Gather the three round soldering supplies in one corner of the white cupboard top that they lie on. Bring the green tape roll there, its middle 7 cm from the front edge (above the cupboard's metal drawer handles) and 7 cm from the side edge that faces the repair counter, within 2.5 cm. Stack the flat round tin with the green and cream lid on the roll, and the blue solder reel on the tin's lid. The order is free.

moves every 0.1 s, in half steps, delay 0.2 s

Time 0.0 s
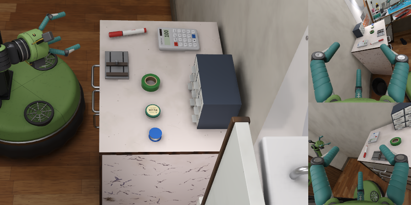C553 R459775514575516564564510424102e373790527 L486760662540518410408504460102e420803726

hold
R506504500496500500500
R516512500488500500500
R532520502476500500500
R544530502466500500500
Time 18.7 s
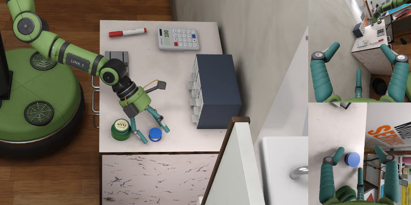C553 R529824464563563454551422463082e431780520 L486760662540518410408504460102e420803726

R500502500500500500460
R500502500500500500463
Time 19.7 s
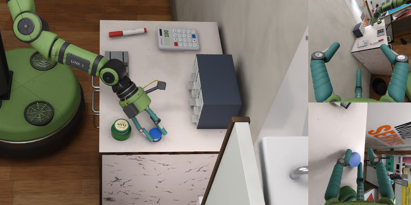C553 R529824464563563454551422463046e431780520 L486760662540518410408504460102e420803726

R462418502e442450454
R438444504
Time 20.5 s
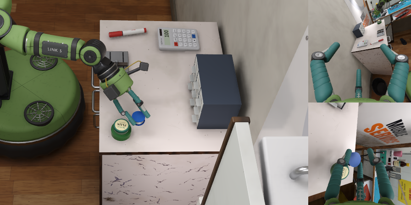C553 R515806465563563455551422463046e410771510 L486760662540518410408504460102e420803726

R472510498
hold
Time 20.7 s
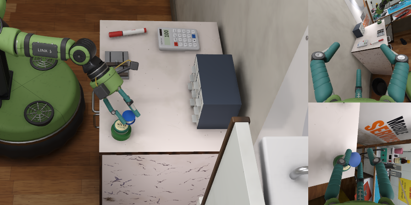C553 R508807466563563455551422463046e403776511 L486760662540518410408504460102e420803726

hold
hold
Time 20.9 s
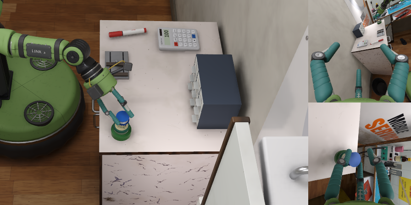C553 R503808466563563454551422463046e401778512 L486760662540518410408504460102e420803726

hold
R498512500
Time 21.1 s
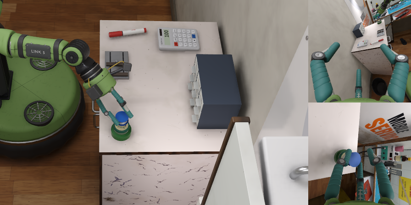C553 R503808466563563454551422463046e400778512 L486760662540518410408504460102e420803726

R500524500
R500532500
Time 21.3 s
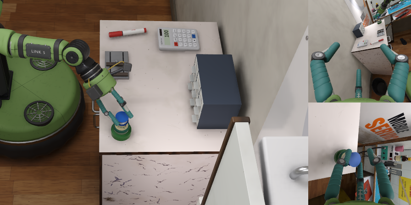C553 R503808466563563454551422463046e400778512 L486760662540518410408504460102e420803726

R500528500
R500522500
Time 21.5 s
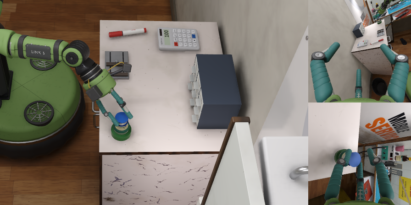C553 R503810466563563454551422463046e400778513 L486760662540518410408504460102e420803726

R498516502
hold
